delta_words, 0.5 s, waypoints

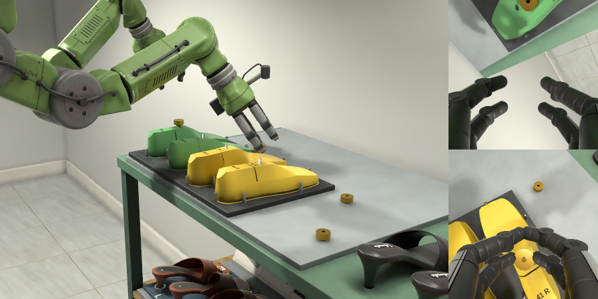R 88 336 1163, 57 82 2, 4 -1 -100, 0, tips 18 -4 141, 18 5 142, -18 18 145, -18 -16 145. L -148 271 1553, 40 85 35, -91 40 10, 39, tips 18 28 146, 18 -27 147, -18 -28 147, -18 28 146. Base. Camera 474, 0 29 96, 100 0 0

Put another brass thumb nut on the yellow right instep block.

R down 7 near 2 tipaway 0 open 7t500493502i500506503m500497499r500502500 L right 0 tipaway 0 open 1t500500500i500500500m500500500r500500500 B500500500
